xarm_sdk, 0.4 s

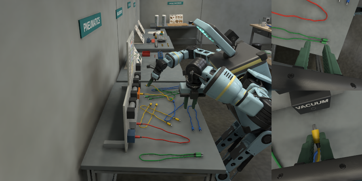R 602 -391 53, 51 1 -86, 0 -100 -1, 14. L 408 416 279, 2 -25 -97, -100 -5 -1, 26. Base. Camera 595 1331 761, 6 -91 -40, -100 -6 -2
right.set_servo_cartesian([602.1, -391.4, 53.4, -179.6, -30.5, -0.2])
right.set_gripper_position(105)
left.set_servo_cartesian([407.9, 416.0, 279.5, -179.6, -14.4, -87.3])
left.set_gripper_position(201)
base.move(0.0, 0.0, 0.0)

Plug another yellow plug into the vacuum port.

right.set_servo_cartesian([609.9, -391.4, 52.6, -179.6, -30.7, 0.0])
right.set_gripper_position(0)
left.set_servo_cartesian([407.6, 415.9, 279.7, -179.6, -14.4, -87.3])
